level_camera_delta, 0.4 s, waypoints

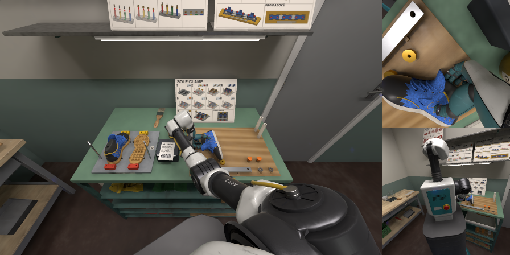R 78 652 525, 85 50 13, -50 86 -8, 63, tips 15 8 124, 21 86 125, 4 86 125, -13 87 121, -28 88 109. Base. Head -30 45. Camera 710, 0 71 71, 100 0 0

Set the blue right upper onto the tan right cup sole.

R513488503500500500499t500500500i500500500m500500500r500500500l500500500 B500500500 E501500
